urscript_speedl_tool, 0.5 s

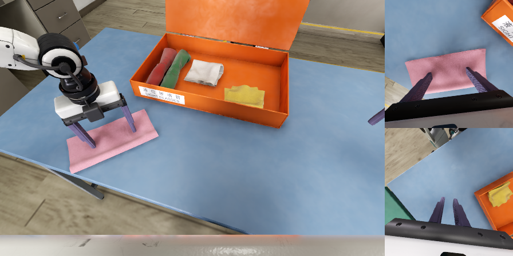R 358 263 193, 0 100 0, -55 0 83, 27. L -235 446 288, 0 100 0, 89 0 46, 109. Base. Head 0 55. Camera 460, 0 82 57, 100 0 0

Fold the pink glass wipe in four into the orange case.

speedl(in_tool([0.000, 0.000, 0.000, 0.00, 0.00, 0.00]), a=5) # right
rq_move(202) # right
speedl(in_tool([0.031, -0.067, 0.000, 0.00, 0.01, -0.28]), a=5) # left
rq_move(38) # left
set_base([0.000, 0.000, 0.000])
set_head([0.00, 0.00])
